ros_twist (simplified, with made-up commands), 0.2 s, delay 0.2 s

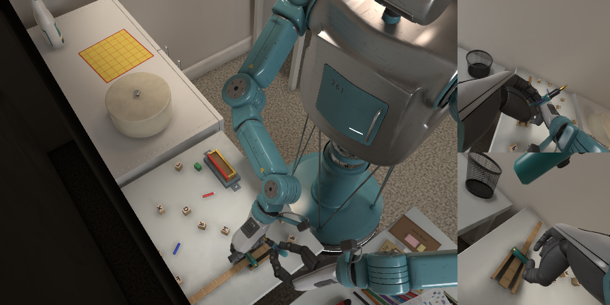R 582 65 37, 0 0 -100, 99 -11 0, 12, tips 17 28 107, 17 67 108, 7 43 74. L 566 147 194, -11 -94 -33, -87 -7 49, 8, tips 12 -40 122, 25 -61 126, 7 -64 126. Base. Camera 833 294 1020, -36 -41 -84, -73 68 -2

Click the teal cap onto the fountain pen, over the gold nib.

right_twist: {linear: {x: 0.001, y: 0.003, z: -0.049}, angular: {x: 0.00, y: 0.00, z: 0.00}}
right_gripper: {position: 0.012}
right_thumb: {thumb_x: 0.000, thumb_y: 0.000, thumb_z: 0.000}
right_index: {index_x: 0.000, index_y: 0.000, index_z: 0.000}
right_middle: {middle_x: 0.000, middle_y: 0.000, middle_z: 0.000}
left_twist: {linear: {x: 0.000, y: 0.000, z: 0.000}, angular: {x: 0.00, y: 0.00, z: 0.00}}
left_gripper: {position: 0.000}
left_thumb: {thumb_x: 0.000, thumb_y: 0.000, thumb_z: 0.000}
left_index: {index_x: 0.000, index_y: 0.000, index_z: 0.000}
left_middle: {middle_x: 0.000, middle_y: 0.000, middle_z: 0.000}
cmd_vel: {linear: {x: 0.000, y: 0.000}, angular: {z: 0.00}}
